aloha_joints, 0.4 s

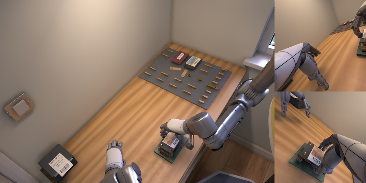R joints 5 16 -62 113 -26 -94 78, 420 -65 67, 2 -1 -100, 95 -30 2, 67, tips 12 9 134, 26 92 136, 7 92 135, -11 46 63. L joints 29 37 -51 93 71 -31 -21, 610 87 67, 5 -33 -94, -53 79 -31, 104, tips 9 10 133, 25 -112 135, 6 -113 135, -11 -113 131. Torso joints 906. Base. Camera 342 416 956, 28 -60 -75, -94 -33 -9
[0.510, 0.653, -0.891, 1.618, 1.238, -0.543, -0.363, 1.00, 0.009, 0.010, 0.133, 0.025, -0.112, 0.135, 0.006, -0.113, 0.135, -0.011, -0.113, 0.131, 0.087, 0.282, -1.076, 1.966, -0.456, -1.641, 1.367, 0.64, 0.012, 0.009, 0.134, 0.026, 0.092, 0.136, 0.007, 0.092, 0.135, -0.011, 0.046, 0.063, 0.906, 0.000, 0.000, 0.000]

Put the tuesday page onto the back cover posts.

[0.510, 0.653, -0.891, 1.618, 1.238, -0.543, -0.363, 1.00, 0.009, 0.010, 0.133, 0.025, -0.112, 0.135, 0.006, -0.113, 0.135, -0.011, -0.113, 0.131, 0.081, 0.285, -1.077, 1.935, -0.461, -1.607, 1.383, 0.50, 0.012, 0.015, 0.134, 0.025, 0.089, 0.136, 0.007, 0.088, 0.135, -0.011, 0.046, 0.063, 0.906, 0.000, 0.000, 0.000]
